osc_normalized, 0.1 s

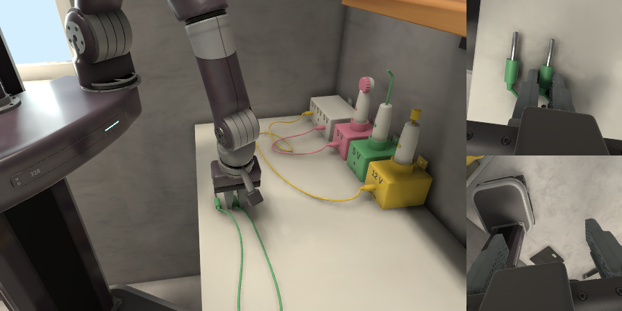R 262 -358 261, 0 0 -100, 0 -100 0, 94. L 358 166 16, -16 24 -96, 84 55 0, 17. Base. Camera 584 -338 477, -35 78 -52, 92 38 -4

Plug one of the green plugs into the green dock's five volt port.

[0.000, 0.000, 0.000, 0.000, 0.000, 0.000, -1.00, 0.003, 0.002, -0.004, 0.000, 0.000, 0.000, 1.00, 0.000, 0.000, 0.000]
